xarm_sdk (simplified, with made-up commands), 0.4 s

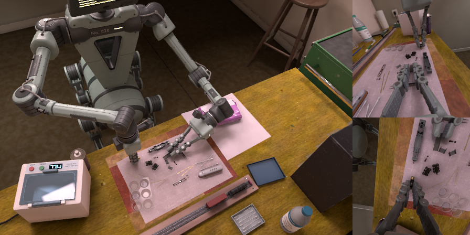R 636 -63 28, 0 6 -100, 99 11 0, 8. L 656 83 25, 21 -90 -38, -97 -22 -1, 11. Camera 1095 -161 916, -52 28 -81, 39 92 7
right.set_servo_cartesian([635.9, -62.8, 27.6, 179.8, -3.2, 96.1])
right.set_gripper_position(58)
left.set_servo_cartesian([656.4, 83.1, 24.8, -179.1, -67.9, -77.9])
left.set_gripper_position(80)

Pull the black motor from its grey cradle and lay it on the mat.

right.set_servo_cartesian([636.7, -62.5, 24.0, 179.9, -3.2, 96.1])
right.set_gripper_position(0)
left.set_servo_cartesian([656.4, 82.8, 17.2, -179.8, -67.0, -77.3])
left.set_gripper_position(64)
